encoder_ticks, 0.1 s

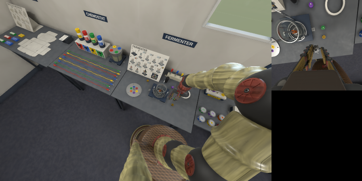R joints -5 -1 31 118 0 32 14, 429 37 972, 0 0 -100, -14 -99 0, 31. Torso joints 252. Base. Camera 32 217 1722, 40 17 -90, 40 -92 0
1988,2036,2401,3391,2044,2411,2205,31,252,0,0,2048

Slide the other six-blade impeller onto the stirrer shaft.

1941,2058,2375,3342,2055,2461,2225,29,252,0,0,2048
